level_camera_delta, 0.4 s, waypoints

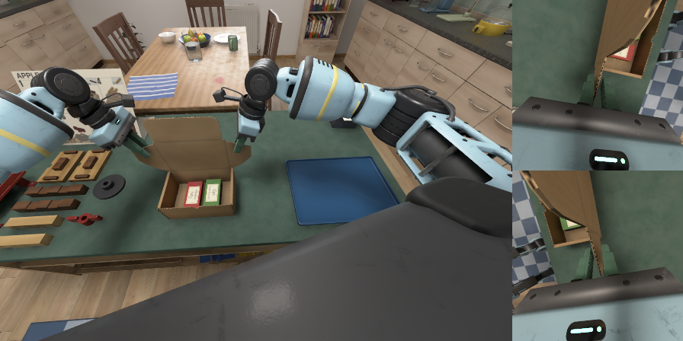R -57 381 372, -35 94 -6, -8 3 100, 18. L -333 382 351, 35 94 2, 6 -1 -100, 14. Base. Head -19 54. Camera 578, 0 81 59, 100 0 0

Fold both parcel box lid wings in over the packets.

R500500500500500500493 L500500500500500500495 B500500500 E501500
